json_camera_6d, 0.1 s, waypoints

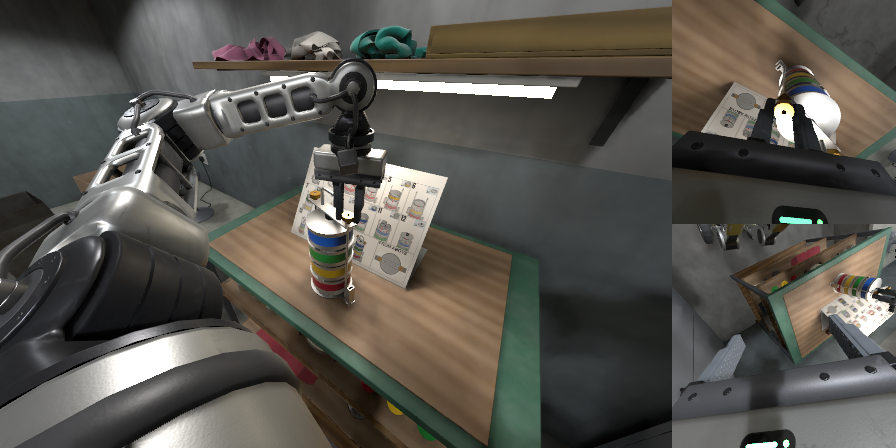R 309 164 -83, -26 42 87, -66 -73 16, 110. L 24 -18 426, 0 81 58, -95 -19 27, 24. Base. Head 49 35. Camera 1352, 0 -81 -58
{"right": {"position": [0.309, 0.164, -0.083], "rotation": [-0.701, 0.535, -0.471, -0.664, -0.731, 0.158], "gripper": 0.110}, "left": {"position": [0.024, -0.018, 0.426], "rotation": [-0.326, 0.549, -0.770, -0.945, -0.188, 0.267], "gripper": 0.024}, "base": [0.000, 0.000, 0.000], "head": [0.848, 0.619]}

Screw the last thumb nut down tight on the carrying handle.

{"right": {"position": [0.309, 0.163, -0.083], "rotation": [-0.707, 0.532, -0.466, -0.660, -0.734, 0.163], "gripper": 0.110}, "left": {"position": [0.024, -0.019, 0.426], "rotation": [-0.409, 0.534, -0.740, -0.913, -0.238, 0.333], "gripper": 0.034}, "base": [0.000, 0.000, 0.000], "head": [0.833, 0.618]}
